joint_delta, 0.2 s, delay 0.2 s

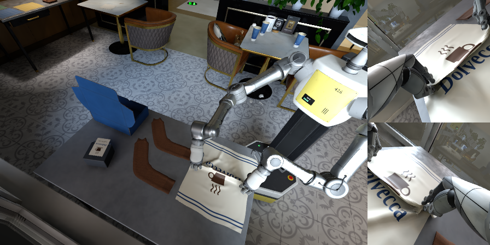R joints 62 23 -47 51 75 -56 -21, 811 -95 33, -8 7 -99, 66 75 0, 0, tips 17 44 134, 28 53 136, 6 55 135, -11 51 131. L joints 32 21 -45 101 4 -90 75, 656 114 16, 4 -10 -99, -94 -35 0, 7, tips 16 -34 134, 25 -55 136, 6 -60 134, -11 -54 132. Torso joints 709. Base. Camera 1164 236 947, -37 -54 -76, -87 50 6

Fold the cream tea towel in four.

R501499500497501500498500t503529487i492483492m500492496r500501501 L498500498495498506502493t501492500i500503499m500506501r500503499 B500500500
